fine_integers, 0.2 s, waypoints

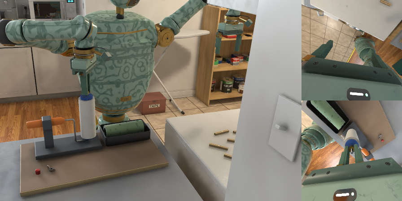R 448 -299 237, 0 0 -100, 78 -63 0, 16. L 411 389 305, 0 0 -100, 0 -100 0, 110. Base. Camera 1393 -608 635, -78 48 -40, 51 86 4
44813,-29910,23689,28320,13566,-25,1574,41107,38946,30545,-31416,-13,6,11000,0,0,0

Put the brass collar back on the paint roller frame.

44795,-29835,22943,28316,13568,-25,0,41107,38941,30540,-31422,-13,11,11000,1,8,0
